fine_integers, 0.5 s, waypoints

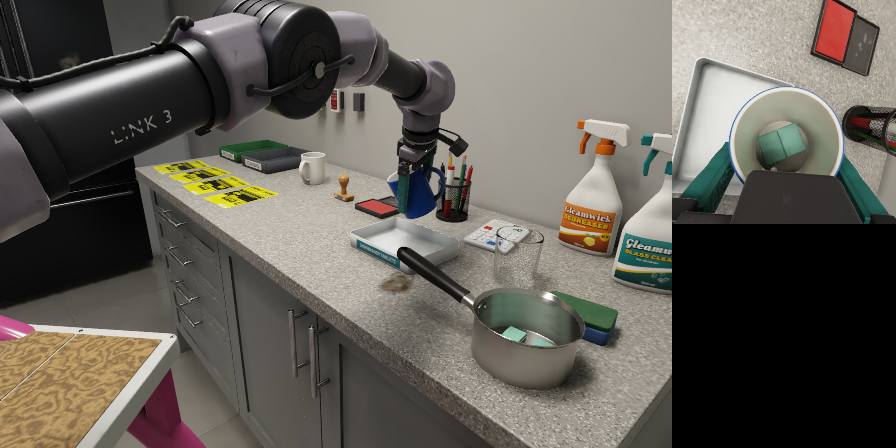R 629 681 109, -1 35 -94, 57 78 28, 76. Camera 573 -203 395, -12 92 -37, 99 12 -2
62918,68066,10889,-8788,-28492,-5062,7647

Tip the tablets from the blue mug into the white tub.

68080,66504,10794,-7303,-31670,-5660,6633
